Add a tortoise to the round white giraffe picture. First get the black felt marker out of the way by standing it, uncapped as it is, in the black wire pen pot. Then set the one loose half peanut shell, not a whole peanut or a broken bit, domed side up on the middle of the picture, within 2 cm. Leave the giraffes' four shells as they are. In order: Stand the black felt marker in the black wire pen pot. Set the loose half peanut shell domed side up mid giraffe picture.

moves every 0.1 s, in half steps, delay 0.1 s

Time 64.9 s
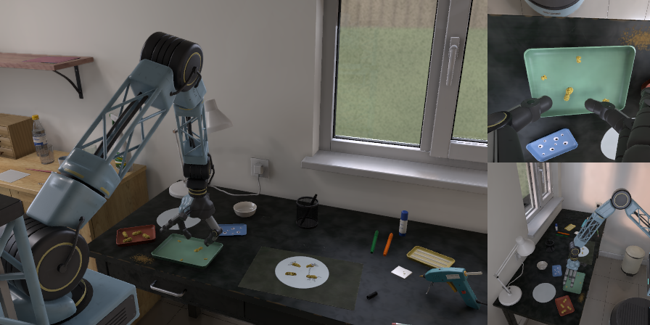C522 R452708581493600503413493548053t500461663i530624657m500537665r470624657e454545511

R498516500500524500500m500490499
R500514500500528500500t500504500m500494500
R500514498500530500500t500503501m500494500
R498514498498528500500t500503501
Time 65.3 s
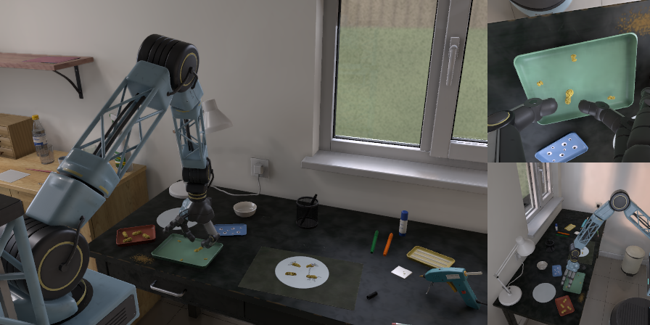C522 R452711581495600504422493563033t500470657i530624657m500526661r470624657e451546514

R500514498498526500500t500506501
R500512502500524500500t500503499i500499501m500498498r500499501
R500510500500518498500t500501500i500501500m500499500r500501500
R500510500500510498500t500502500
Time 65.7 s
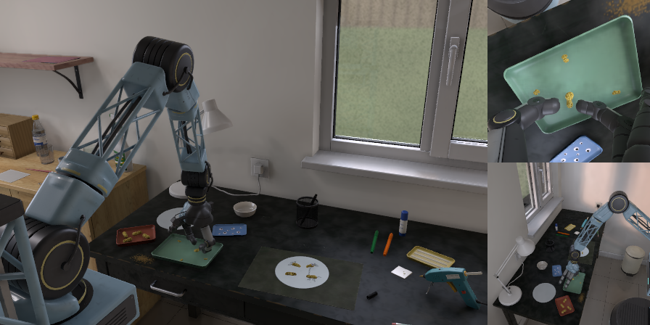C522 R452714581496600505438493578024t500474658i530624657m500522660r470624657e447548517

R498510500500506500500t500501499i500499501m500497499r500499501
R500510500t500501500i500499500m500501500r500499500
R500508500t500501500i500501499m500501500
R500508500i500502498r500503497
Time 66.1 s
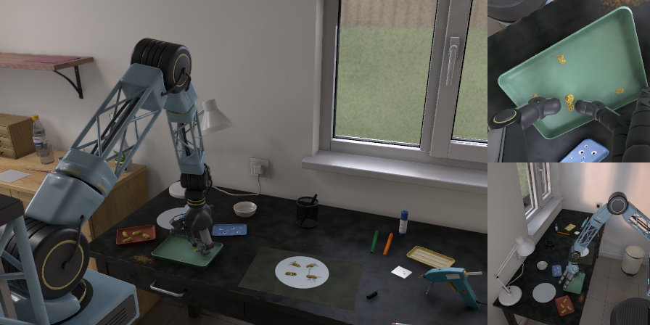C522 R452717581496600505441494581022t500475658i530622659m500521660r470622659e446549518

R500506500i500504496
R500504498r500505496
Rr500505496
Ri500503497r500502498
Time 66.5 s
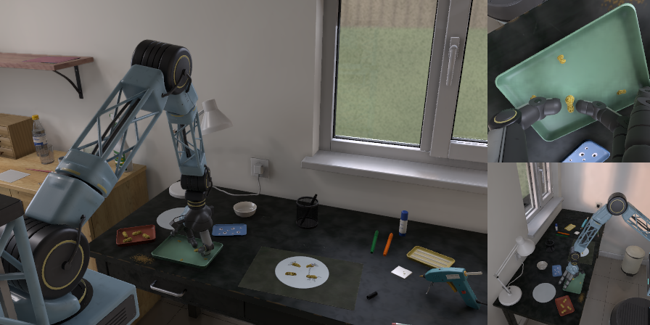C522 R452718581496600505441494580022t500476657i530622660m500522660r470624658e446549519

Rt500500501i500503497
Rr500501499
hold
Rt500500501m500499500r500502498
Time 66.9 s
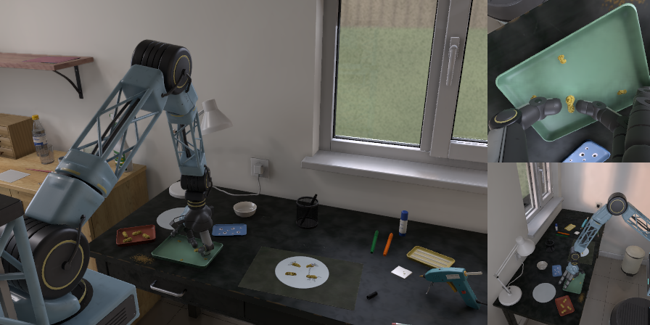C522 R452717581496600505441494580022t500476657i530621660m500522660r470623659e446549519

Rt500504500m500496500
Rm500495500
Rt500504500m500495500
R500502500t500503501m500495500
Rt500503501m500495500
